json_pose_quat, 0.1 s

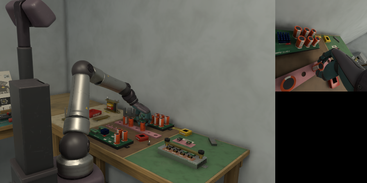R 597 233 55, 0 0 -100, 74 -67 0, 25, tips 15 25 125, 24 64 126, 6 65 126, -10 41 66, -21 39 60. Base. Camera -333 -884 574, 60 77 -22, 79 -62 2
{"arm": {"position": [0.597, 0.233, 0.055], "rotation": [0.000, -0.913, -0.407, -0.002], "gripper": 0.025, "thumb": [0.015, 0.025, 0.125], "index": [0.024, 0.064, 0.126], "middle": [0.006, 0.065, 0.126], "ring": [-0.010, 0.041, 0.066], "little": [-0.021, 0.039, 0.060]}, "base": [0.000, 0.000, 0.000]}

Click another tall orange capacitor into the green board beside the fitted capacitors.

{"arm": {"gripper": 0.010, "thumb": [0.016, 0.028, 0.125], "index": [0.023, 0.060, 0.125], "middle": [0.006, 0.064, 0.126]}}
